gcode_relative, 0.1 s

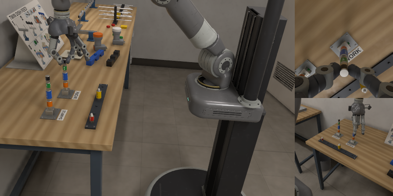R 693 15 1046, 0 0 -100, -69 -72 0, 9, tips 0 -17 176, 30 98 175, 0 16 178, -30 95 176. Base. Camera 367 1215 1541, -2 -88 -48, -100 -1 8

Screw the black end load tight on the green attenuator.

G91 G1 X0.2 Y0.5 Z0.0 A0.0 B0.0 C-12.0 S0.0
